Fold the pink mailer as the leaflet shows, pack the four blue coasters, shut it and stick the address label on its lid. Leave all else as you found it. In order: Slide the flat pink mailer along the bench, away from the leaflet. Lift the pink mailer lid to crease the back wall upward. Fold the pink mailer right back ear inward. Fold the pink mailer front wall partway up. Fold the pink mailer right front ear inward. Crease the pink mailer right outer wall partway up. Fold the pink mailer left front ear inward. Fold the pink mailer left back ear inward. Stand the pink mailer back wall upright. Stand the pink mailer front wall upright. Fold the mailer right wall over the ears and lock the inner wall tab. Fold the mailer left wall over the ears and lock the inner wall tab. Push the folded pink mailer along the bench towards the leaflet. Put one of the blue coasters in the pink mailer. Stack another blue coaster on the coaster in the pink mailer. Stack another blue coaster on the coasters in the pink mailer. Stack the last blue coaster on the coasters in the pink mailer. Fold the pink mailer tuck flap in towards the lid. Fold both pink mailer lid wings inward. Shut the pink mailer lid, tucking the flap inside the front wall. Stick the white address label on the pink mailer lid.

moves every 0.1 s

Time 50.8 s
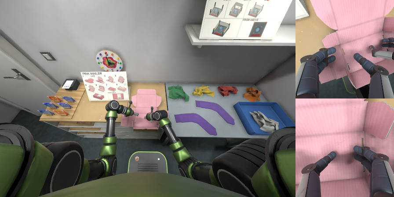C556 R510715339506595529600495498043t500470646i512530646m488530647e557656242 L469697346525590534590492456044t500531645i512470646m488470646e445656250

L475535556497512491500
L482542548496512491500
Rm500497500 L496539530496509493500
Rt500494501 L508529509498506495500
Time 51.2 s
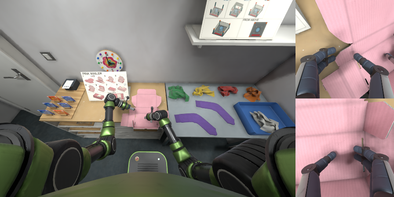C556 R510715338506595529600495498043t500470645i512530646m488530647e557656242 L463709363539588527581481445044t500531645i512470646m488470646e441652273

L511511486502502496500
L506496471506500495500
L501489463511497493500
L500488463515496490500
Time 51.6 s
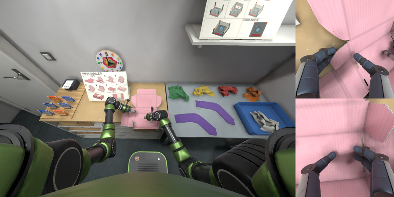C556 R510715338506595529600495498043t500469645i512530646m488530646e557656242 L465710356544584531579479443044t500531645i512470646m488469646e442654266

L506489470517495488500
L513490479518495487500m500501500
Rt500494502 L524491489515496489500i500501500
Rm500497501 L534491497511497492500
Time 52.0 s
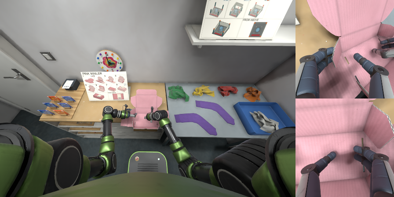C556 R510715339506595529600495498043t500469645i512530646m488530646e557656242 L469706349553570549580479443045t500531645i512468647m488470646e445656249

Rt500493502 L540490506i500503500
L541490514
L539500518
L537509518i500504500
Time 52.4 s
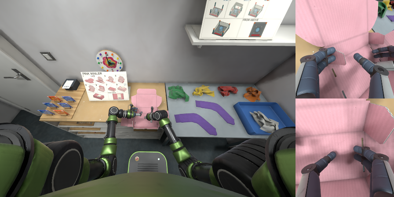C556 R510715339506595530600495498043t500469646i512530646m488530647e557656242 L482703352554565553580480443044t500531645i512469647m488470646e445656248

Rt500493501 L532503512i500502500
L526489505i500500499
L516484500i500499500
L508489499
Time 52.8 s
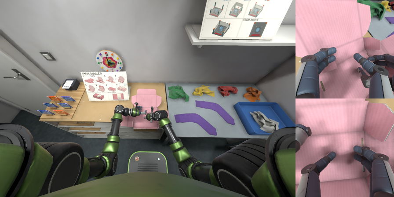C556 R510715339506595529600495498043t500469645i512530646m488530647e557656242 L491702354554565553580480443044t500531645i512471646m488470646e446656250

hold
hold
hold
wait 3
Rm500498500 L499501502m500501501
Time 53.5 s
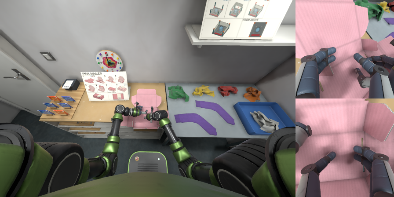C556 R510715339506595529600495498043t500469645i512530646m488530647e557656242 L492701354554565553580479443044t500531645i512470647m488470646e446656250

hold
hold
Rt500493502m500498501
hold
hold
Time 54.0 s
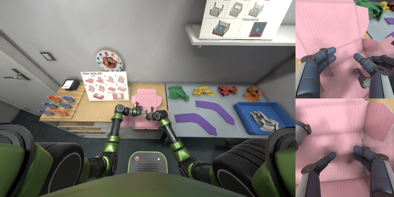C556 R510715339505595529600495498043t500469646i512530646m488530646e557656242 L492701354554565553580479443043t500531645i512470647m488471647e446656250

L501481500m500499499
L501464499499499500500
Rt500492501 L497461498495496499500
L491472497489492497500
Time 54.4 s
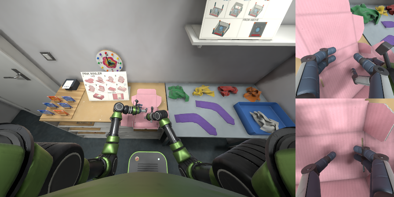C556 R510715339505595529600495498043t500469646i512530646m488530647e557656242 L491692354553567552581478446044t500531645i512470647m488470646e446656249

L485486497484489496500
L482493497482486495500
Rm500499500 L480498496481486495500
Rm500499501 L479499496481485495500
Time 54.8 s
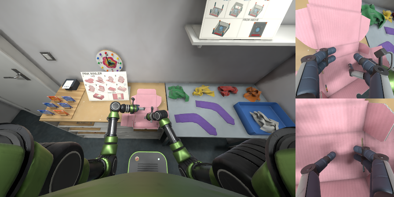C556 R510715339506595529600495498043t500469645i512530646m488530646e557656242 L485689352550574545586464465044t500531645i512470647m488470646e445656247

L479500495481486495500
Rm500499501 L478501495481485496500
L478501495481485496500
L478502496481485496500
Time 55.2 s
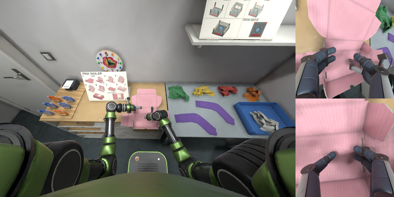C556 R510715339506595529600495498043t500469645i512530646m488530646e557656242 L478689350547581536588454489044t500531645i512470647m488470646e445656247

L478502496481485495500
Rm500500501 L478503496481486495500
Rt500492502 L478504496481486495500
L479505496481486495500
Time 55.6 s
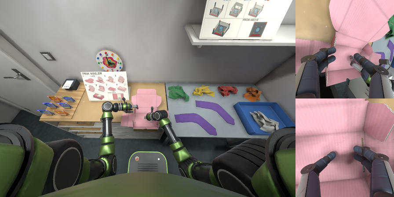C556 R510715339506595529600495498043t500469645i512530646m488530646e557656242 L471690349546585526585449514044t500531645i512470647m488470646e445656247

L479506496481485495500
Rt500492502 L480506497481485495500
L481507497481485496500
R499509499 L482508498481485496500
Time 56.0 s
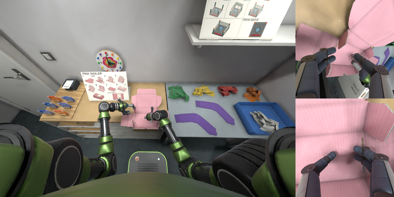C556 R510715339505595529600495498043t500469646i512530646m488530646e557656242 L464692347548587515578451539044t500531645i512470647m488470646e445656248

R495504499 L483509498481486496500
R489498499 L484510498481486495500
R476497499 L485511498481486495500
R465498499 L487511498481485495500
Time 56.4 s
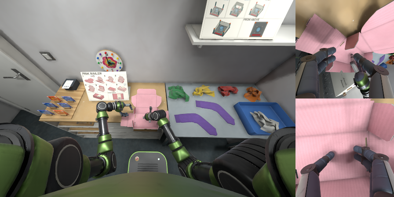C556 R505715338506596529600495498048t500464647i512530646m488530647e556656242 L459696345551586503567458562044t500531645i512470647m488470646e444656250

R460500498 L489511498481485495500
R463503497t500499499m500500499 L491512498482485495500
R475509497t500501499 L493514498482485495500
R487515498t500501499 L494516499481485496500
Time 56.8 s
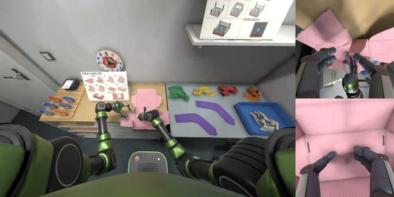C556 R495715338506595529600494497046t500466646i512530646m488530647e554656247 L457699345556583496554468578044t500531645i512470647m488470646e444656252

R496515499t500499500 L496517501481485496500
Rt500496501 L498518502481486496500
R501514498t500495502 L500519503481486495500
Rt500497501m500500501 L502520503481486495500
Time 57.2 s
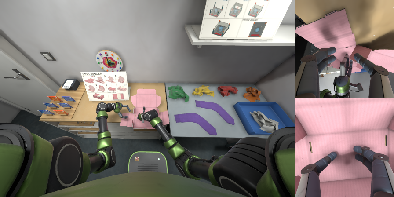C556 R493716339506595530600495498043t500472644i512530646m488533645e553656249 L456706346562577486536487592044t500531645i512470647m488470646e442656256

Rt500501501i500497500m500497501 L504519504482486496500
Rt500505499i500494499m500494500 L505518504484487496500
Rt500504500i500495499 L504513503489491498500
Rt500503500
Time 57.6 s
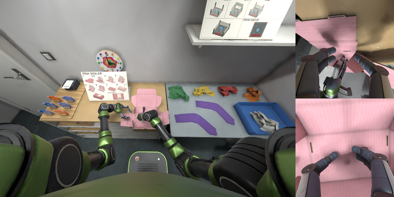C556 R493716339506595530600495497039t500474644i512525646m488535645e553656249 L457711347568571482523502597044t500531645i512470647m488470646e442655259

Rt500501501i500501500m500493501
Rt500500501m500494501
Rt500499501i500502501m500495501 L501500500500500500500
Rt500498501i500502501
Rm500496501 Lt500523500i500483501m500483501
Ri500501500 Lt500520502
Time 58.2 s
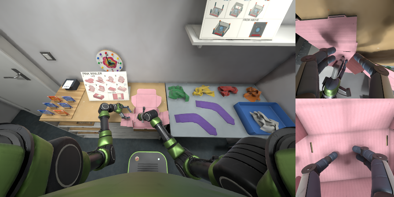C556 R493716339506595530600495497040t500474644i512527646m488535645e553656249 L458712347568571482523503597045t500532645i512470647m488470646e442655259

Ri500501500 L500500501t500515502i500483501m500483501
Lt500508502i500483499m500483499
Rm500495501 Lt500508501i500483498m500483498
Rt500499501i500499500 Lt500509500i500483497m500483497
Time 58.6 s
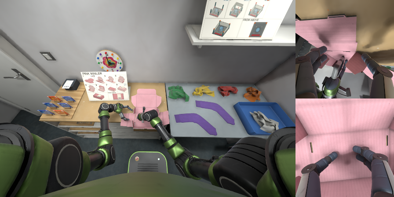C556 R493716339506595530600495497041t500473644i512528646m488535645e553656249 L457712347568571482523503597092t500554648i512445647m488445647e442655259

Lt500510500i500483496m500483496
Rt500500501 Lt500509500i500483495m500483495
Lt500509499i500483494m500483494
Rt500499501 Lt500509499i500486495m500487495
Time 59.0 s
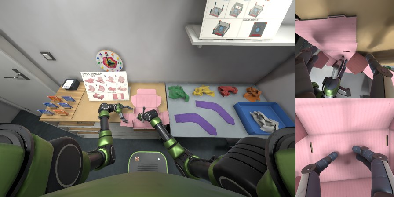C556 R493716339506595530600495497040t500473644i512527646m488535645e553656249 L457712347568571482523503597120t500564648i512427643m488427643e442655259

Lt500510498i500489496m500490496
Ri500501500 Li500492497m500493497
Li500493497m500494498
Li500493497m500495498
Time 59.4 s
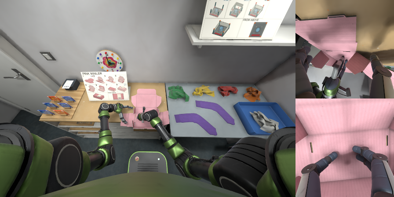C556 R493716339506595530600495497041t500473644i512527646m488535645e553656249 L457712347568571482523503597126t500575646i512413638m488414638e442655259

Li500494497m500495498
Li500494497m500495498
Ri500499500 L501500500i500494497m500495498
Li500495497m500495498
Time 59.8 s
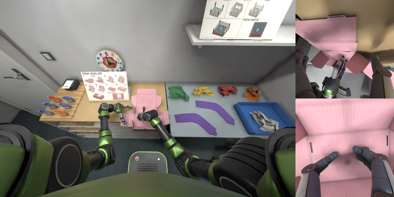C556 R493716339506595530600495497041t500473644i512527646m488535645e553656249 L458712347568571482523503597126t500575646i512404634m488407635e442655259

Li500495497m500495497
Li500495496m500494496
Li500495496m500494496
Li500496497
Ri500501500 Lm500496497
L502501500
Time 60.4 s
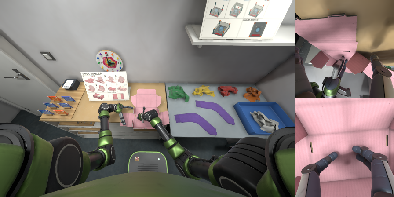C556 R493716339506595530600495497040t500473644i512527646m488535645e553656249 L458711347568571482523503597126t500575646i512397628m488398629e442655259

Rt500498501 L509506501497500501500
L517511500494501502500
Rt500499501 L526511498493503501500
Rt500500501i500499500 L529508494496504498500
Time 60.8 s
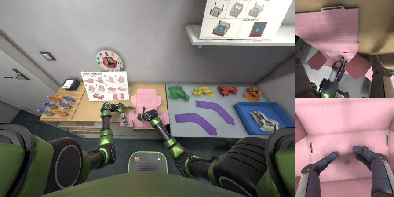C556 R493716339506595530600495497041t500473644i512528646m488535645e553656249 L462714347567571478524508597126t500575646i512396628m488396628e442655260

Rm500494501 L524504487503504494500
L516502482509501490500
L510501480513497488500t500499500
Rm500494501 L509502480515494488500
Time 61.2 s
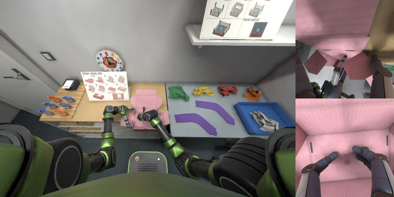C556 R493716339506595530600495497040t500474644i512527646m488535645e553656249 L468715343571568480526502596126t500577645i512396628m488396628e444656255

Rt500499501m500495501 L511503483512490490500
Rt500498501i500501500 L513503487509486492500
L514502491505484494500
Rm500496501 L514501493503484495500
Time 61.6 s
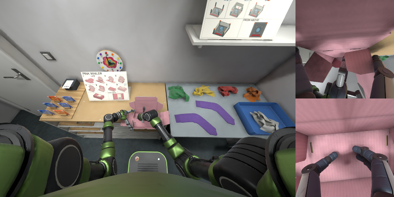C556 R493716339506595530600494497040t500474644i512527646m488536645e553656249 L471716338580560501509486599126t500579644i512396628m488396628e447656242

L511500496501489497500
Rm500495501
Rt500499501i500499500
Rm500494501 Lm500501501
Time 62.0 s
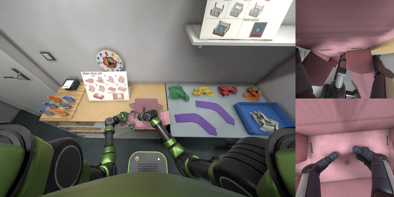C556 R493716339506595530600494498040t500474643i512527646m488536645e553656249 L473716338581558509500485599126t500579644i512396628m488394626e449656237

Lm500501500
Lm500500499
Li500535518m500532520
Rt500498502i500501500
